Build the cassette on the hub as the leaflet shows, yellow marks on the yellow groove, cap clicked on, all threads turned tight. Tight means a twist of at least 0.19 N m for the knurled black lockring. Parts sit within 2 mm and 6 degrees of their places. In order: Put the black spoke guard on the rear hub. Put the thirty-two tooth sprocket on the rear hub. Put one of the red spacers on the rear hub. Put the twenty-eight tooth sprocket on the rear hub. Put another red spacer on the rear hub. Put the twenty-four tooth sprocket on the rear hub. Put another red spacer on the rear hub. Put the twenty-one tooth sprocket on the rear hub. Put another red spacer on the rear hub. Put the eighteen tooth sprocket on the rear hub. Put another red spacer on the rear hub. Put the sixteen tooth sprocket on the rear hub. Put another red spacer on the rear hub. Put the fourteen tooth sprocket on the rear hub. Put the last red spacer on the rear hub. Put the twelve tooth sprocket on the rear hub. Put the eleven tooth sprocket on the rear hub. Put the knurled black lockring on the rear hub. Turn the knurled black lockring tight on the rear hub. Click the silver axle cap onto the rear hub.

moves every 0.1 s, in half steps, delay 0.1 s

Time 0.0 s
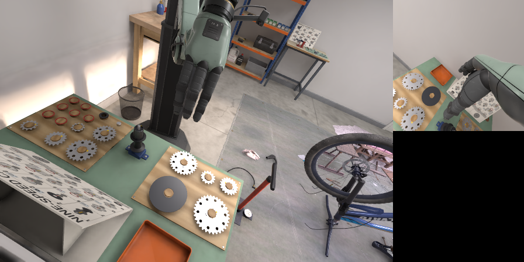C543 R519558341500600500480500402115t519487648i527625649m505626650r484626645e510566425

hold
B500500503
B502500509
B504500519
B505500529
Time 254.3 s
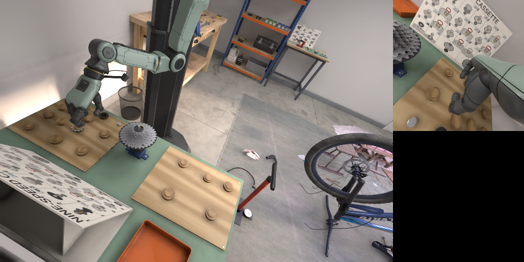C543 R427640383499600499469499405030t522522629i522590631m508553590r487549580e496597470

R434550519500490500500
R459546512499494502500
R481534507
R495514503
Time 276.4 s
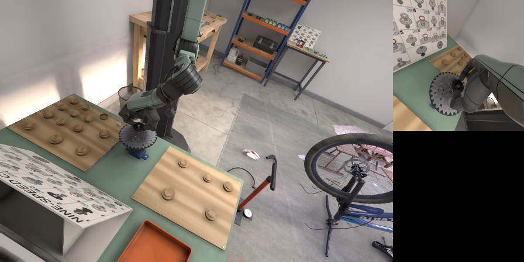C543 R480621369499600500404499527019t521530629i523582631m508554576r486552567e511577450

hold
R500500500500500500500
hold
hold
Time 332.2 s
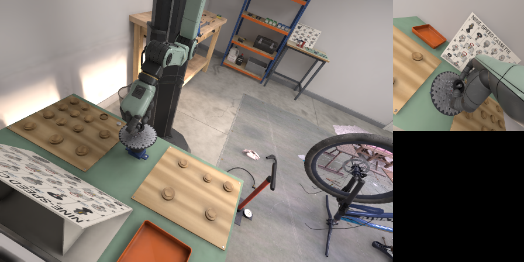C543 R480622369500600501453501411020t522530629i523583631m508554576r487551567e510582479

R499500502500524500500
hold
R499500502
hold
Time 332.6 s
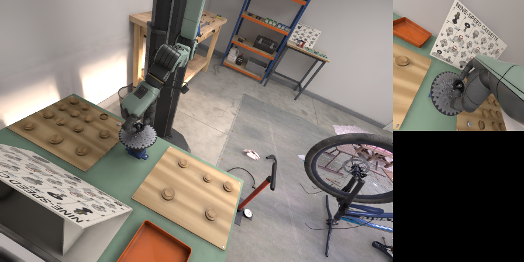C543 R480622369500600500440500420020t522530629i523583631m508554576r487551567e510582478

Rt502512496i502486495m500499501r500500502
Rt503520492i504479490m500499502
Rt503524490i504476488m500499501r500500501
hold
Ri505475488m500501499r500500499
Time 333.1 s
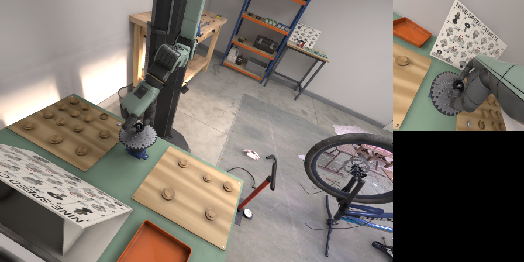C543 R480622369500600500440500420019t522530629i523582631m508553577r487551568e510582478

hold
hold
R502502501500514500500
R502502499500528500500
R502502501500534500500
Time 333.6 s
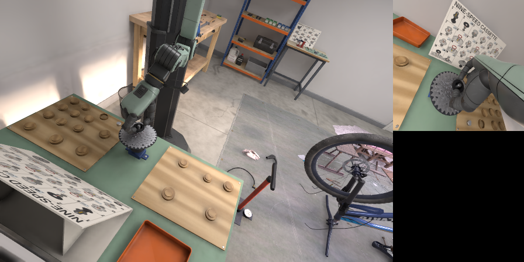C543 R480622369500600500436500423020t523530629i525582631m508554576r487551568e510582478

R502502501502536501500
R500502500502536501500
R499502502500536500500
R501502502500536500500t507525489i502476487
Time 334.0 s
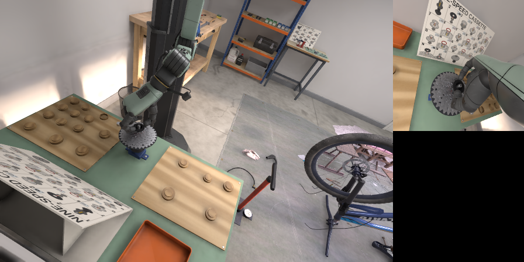C543 R480622368500600500417500445019t519530629i526582631m508554576r487551568e510582472

R499502502502536501500
R499502502502538499500
R501502502501538498500
R501502502500536500500
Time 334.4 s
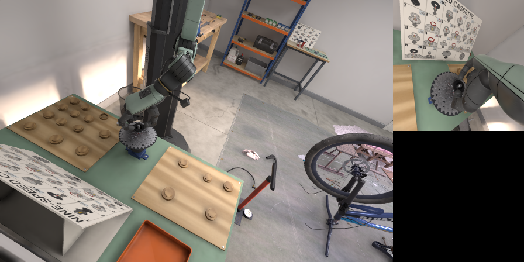C543 R480622368500600500405500469019t518530629i526582631m508554576r487551568e511581466

R501502502502536501500
R502502501502538501500
R502502499500538500500t511524489
R502502499501536498500
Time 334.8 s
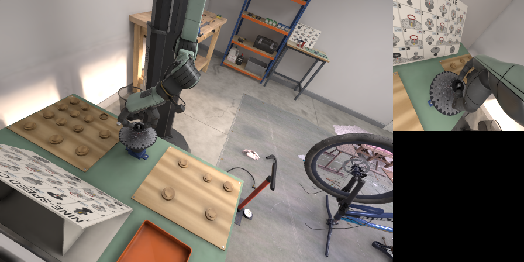C543 R480622369499600500400499493018t516531629i526581631m508554576r487551568e511580460

R502502499502536499500
R502502501502538501500
R502500501500498500500
Rt515524488i501477488
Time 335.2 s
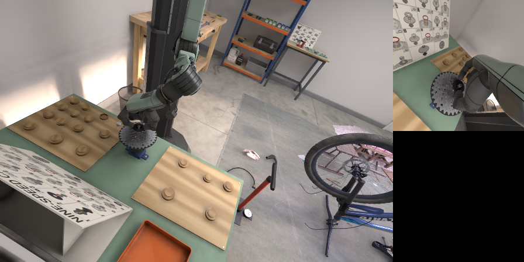C543 R480622369500600500402500519017t515531629i526581631m508554576r487551568e511578452

hold
hold
hold
R502500501500500500500
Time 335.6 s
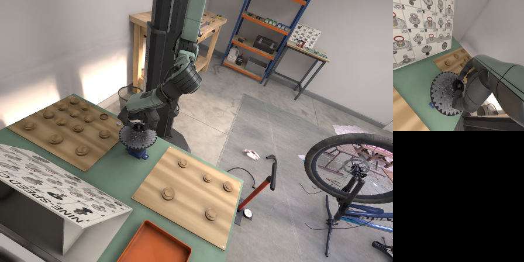C543 R480622369500600501400500509017t517531629i525581631m508554576r487551568e511578455

hold
hold
hold
Rt511524490i503478489
Rt507512496i501489496
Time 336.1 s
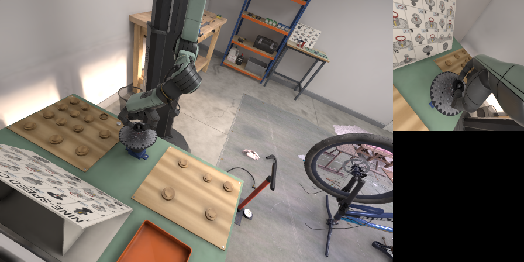C543 R480622369500600501400500507017t518531629i525581631m508554576r487551568e511579455

Rt499500500i499500500
Rt499499500i499501500
Rt499498500i499501500
Ri500501500
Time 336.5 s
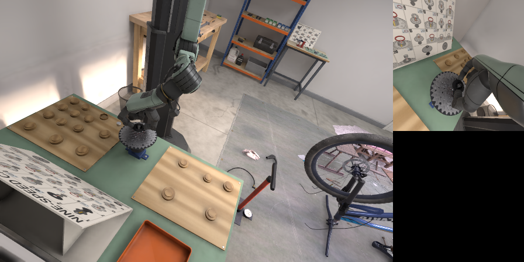C543 R480622369500600501400500509018t518531630i525582631m508554576r487551568e511578455

Rt500497500i499502500
Rt500496500i499505500
Rt502496499m500499504r500499504
Rt503498499i499503499m500500507r500498507
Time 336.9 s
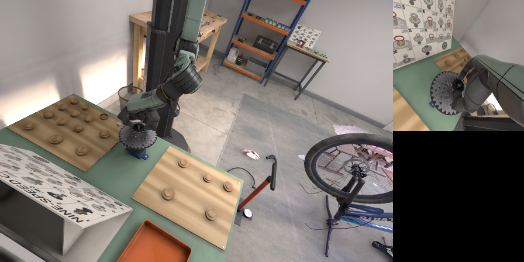C543 R480622369500600501400500509022t518528630i524584631m508554576r487551568e511578455

Rt503499499m500500507r500497508
Ri499500500m500500507r500499507
Rt502500500m500499506r500499505
Rm500499505r500500503
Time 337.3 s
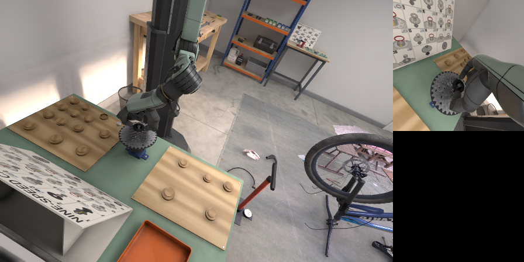C543 R480622369500600501400500509025t521526628i523587630m508554585r487548577e511578455

hold
Rm500499502r500500501
R498486501t500504500i500496500
R496464505t500503500i500497499
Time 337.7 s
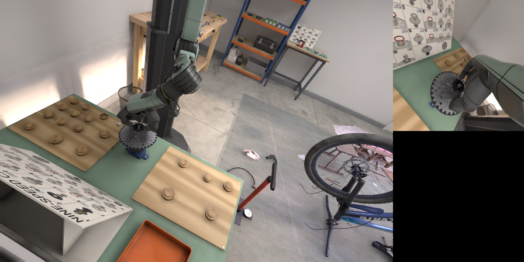C543 R480622369500600501400500509025t522526629i523587631m508553589r487548579e511578455

R487462515500490500500t501510497i501490496m500500497r500501497
R474482532500476500500t500501500i500498500m499500500r500501500
R465496542500468500500t500502499i500496499m500500499r500500499
R464500546500466500500t500506498i501492498m500500497r500500498
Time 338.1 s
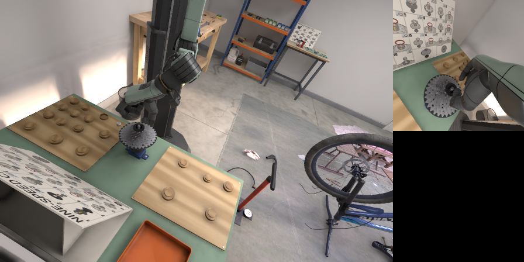C543 R476616373500600501400500497015t523533628i523580629m508552589r487549578e510581464

R465508542500466500500t500498501i500501501m500500501r500499501
R468516539499466502500i499504502
R471524536498466501500t500495502
R474532532498466501500
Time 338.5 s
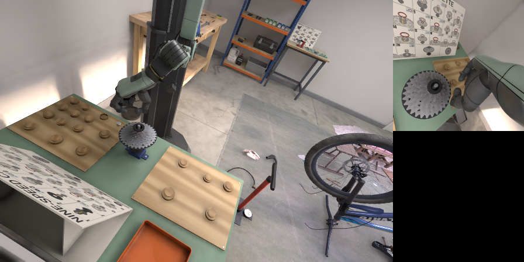C543 R469618383500600501404500471016t523531629i523581630m508552589r487548579e510582479

R477538531499466502500
R477544529500466500500
R478546527498466499500
R478546527498466501500
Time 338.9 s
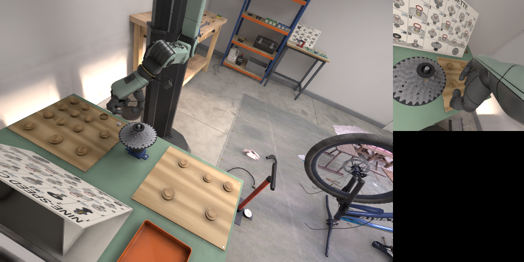C543 R464625388500600501414501449017t523531629i523582631m508552590r487548580e512582488

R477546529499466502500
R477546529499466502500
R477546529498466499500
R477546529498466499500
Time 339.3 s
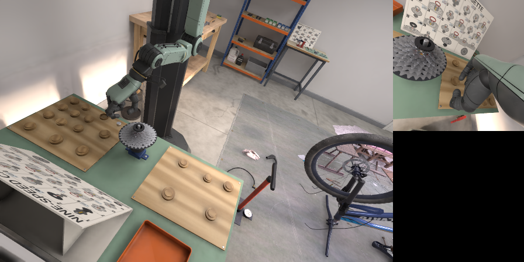C543 R459635394500600500431500428017t523531629i523582631m508552590r487548580e517582495

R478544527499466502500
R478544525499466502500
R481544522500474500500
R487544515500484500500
